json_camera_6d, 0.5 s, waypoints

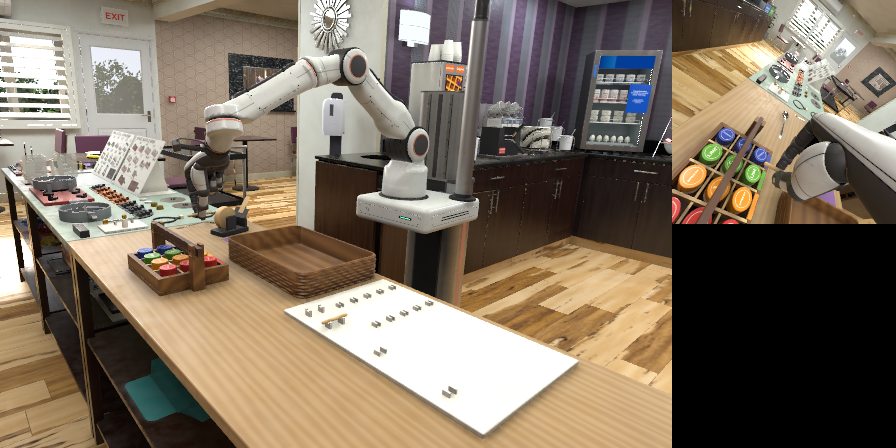R -377 -34 1270, -5 95 29, -57 -27 77, 0, tips 22 55 177, 24 78 178, 9 64 89, -15 61 79, -31 60 72. Base. Camera 1248, 3 -97 -25
{"arm": {"position": [-0.377, -0.034, 1.270], "rotation": [-0.818, 0.131, -0.560, -0.573, -0.268, 0.774], "gripper": 0.000, "thumb": [0.022, 0.055, 0.177], "index": [0.024, 0.078, 0.178], "middle": [0.009, 0.064, 0.089], "ring": [-0.015, 0.061, 0.079], "little": [-0.031, 0.060, 0.072]}, "base": [0.000, 0.000, 0.000]}

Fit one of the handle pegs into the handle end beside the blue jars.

{"arm": {"position": [-0.466, -0.026, 1.350], "rotation": [-0.820, 0.121, -0.560, -0.569, -0.284, 0.772], "gripper": 0.000, "thumb": [0.024, 0.068, 0.172], "index": [0.025, 0.066, 0.174], "middle": [0.009, 0.064, 0.089], "ring": [-0.015, 0.061, 0.079], "little": [-0.031, 0.060, 0.072]}, "base": [0.000, 0.000, 0.000]}
